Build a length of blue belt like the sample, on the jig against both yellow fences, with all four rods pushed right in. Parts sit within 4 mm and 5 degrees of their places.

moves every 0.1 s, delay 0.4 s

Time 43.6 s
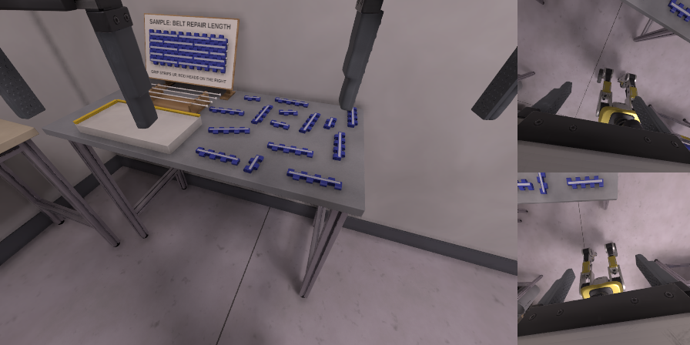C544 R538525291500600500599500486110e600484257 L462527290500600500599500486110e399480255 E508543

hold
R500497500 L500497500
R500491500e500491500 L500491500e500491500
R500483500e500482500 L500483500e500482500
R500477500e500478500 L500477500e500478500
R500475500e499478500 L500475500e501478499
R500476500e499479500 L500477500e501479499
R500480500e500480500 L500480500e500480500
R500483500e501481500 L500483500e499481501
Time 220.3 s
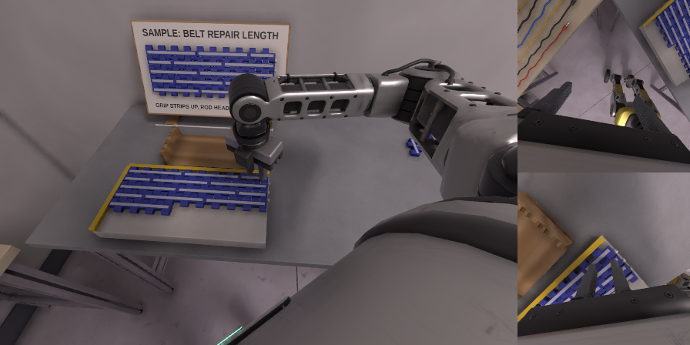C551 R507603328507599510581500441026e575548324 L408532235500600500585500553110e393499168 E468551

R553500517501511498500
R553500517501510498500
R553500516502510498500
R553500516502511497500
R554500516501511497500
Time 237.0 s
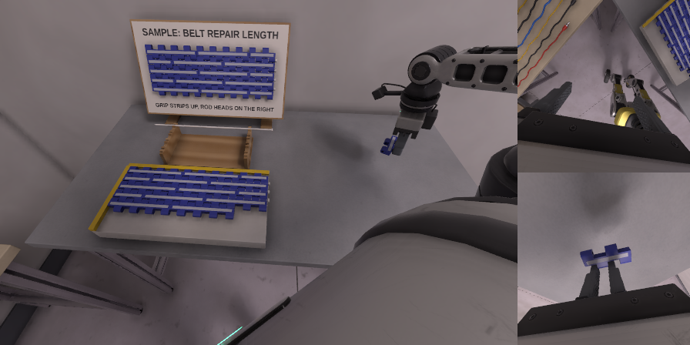C551 R590603344514598490560499580017e615525290 L408532235500600500585500553110e393499168 E468551

R451501474499514501500
R451501475500515501500
R450500475500515500500
R451500475499515500500
R451500475499515501500e478511527
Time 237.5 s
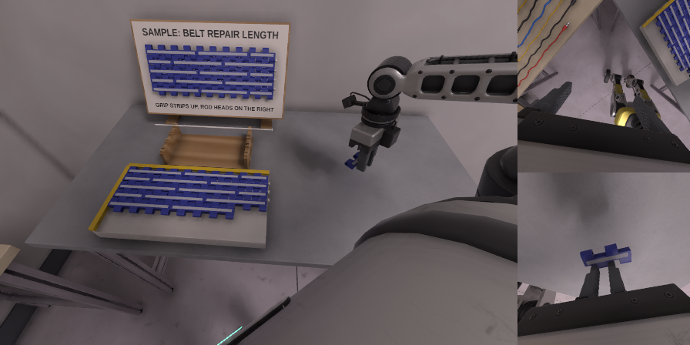C551 R563603330511598487579499561017e611528297 L408532235500600500585500553110e393499168 E468551

R451500475500515501500
R451500475500515500500
R451501474500515500500
R451500475500515501500
R451500475500515501500
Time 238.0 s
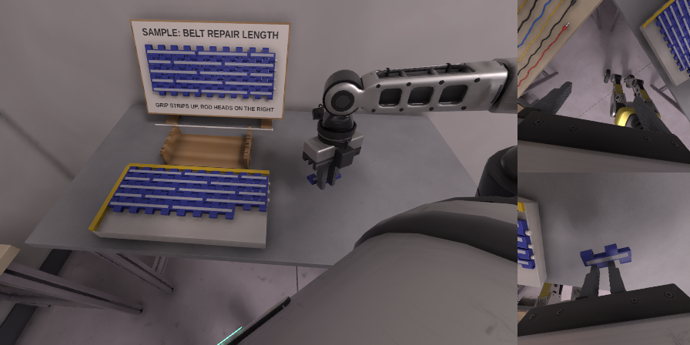C551 R533603315506599484594500534017e600535311 L408532235500600500585500553110e393499168 E468551

R452501475500515500500e452512522
R454505477500515500500e452513517
R459510479500513501500
R474516486500508501500
R491519495
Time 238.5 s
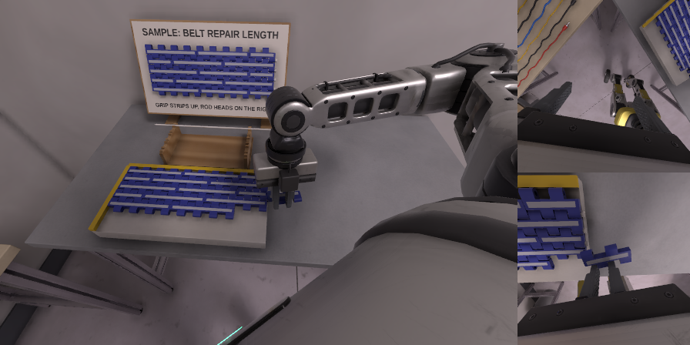C551 R509604302502598483600500509017e576544325 L408532235500600500585500553110e393498168 E468551

R500513500500501500500
hold
hold
hold
R499501502
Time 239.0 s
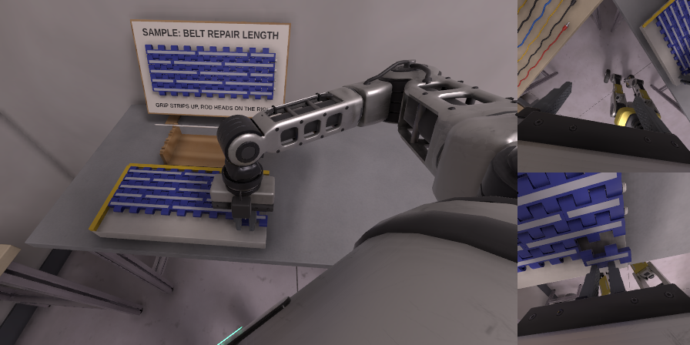C551 R495611295499598483600500494017e564551327 L408532235500600500585500553110e393499168 E468551

R497501505500500501500
R498501506
R500501507
R500501507
R500500508
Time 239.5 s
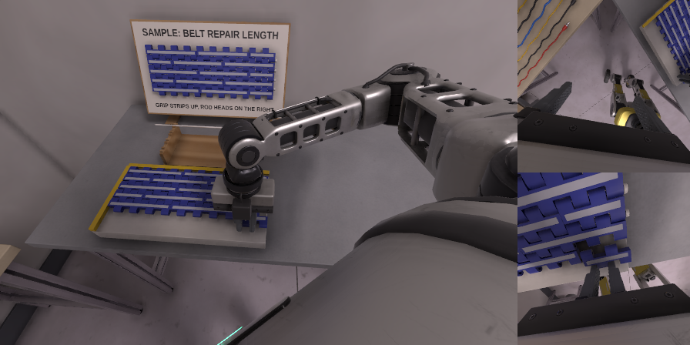C551 R494611296499599483600500494017e564551327 L408532235500600500585500553110e393499168 E468551

R500500506
R500500503500500500510
R500500502501500500509
hold
R500500500500500500500
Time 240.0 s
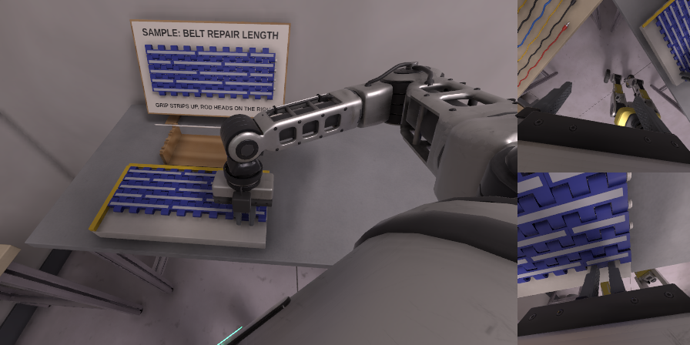C551 R494612299498598483600500493017e565550327 L408532235500600500585500553110e393499168 E468551

R500499499
R500496498
R500491498
R500483499500496498500
R499475501501491497500
R496469506502486496500
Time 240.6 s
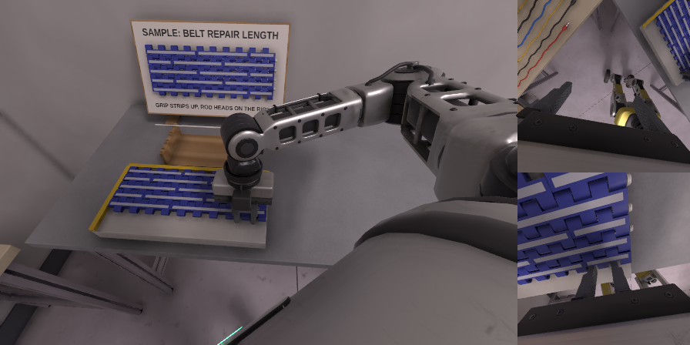C551 R494611300498599483600500493026e565550327 L408532235500600500585500553110e393499168 E468551

R493468513502483494500
R488477523502483494500
R484489530503482494497e474487505
R482496534503482495497e472490503
R481499536504482495500e474491502
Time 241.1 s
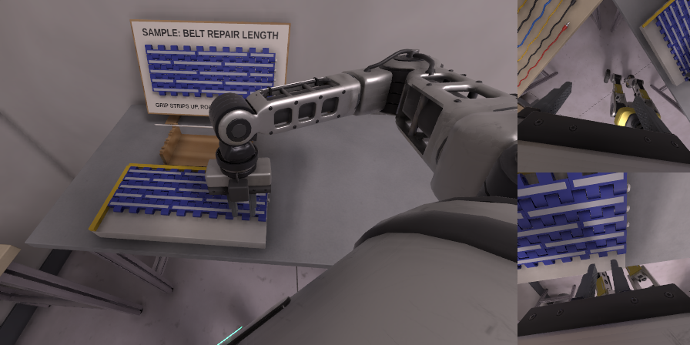C551 R493599301506599486599496509026e558544330 L408532235500600500585500553110e393499168 E468551

R482501536504482495500
R482500536505482496500
R481500536505482496500
R481500536505482497497
R481501536506482497500
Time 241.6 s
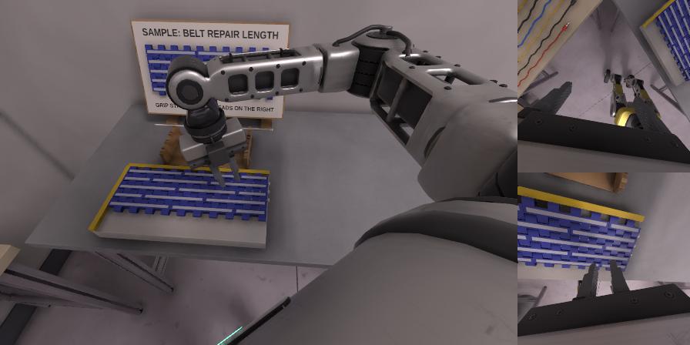C551 R483594320521598497588483544023e544538331 L408532235500600500585500553110e393498168 E468551

R482501536506482497500
R481500536506482498500
R481500536506482499500
R481500536506482499500e483494495
R481500536507482499500e483494495
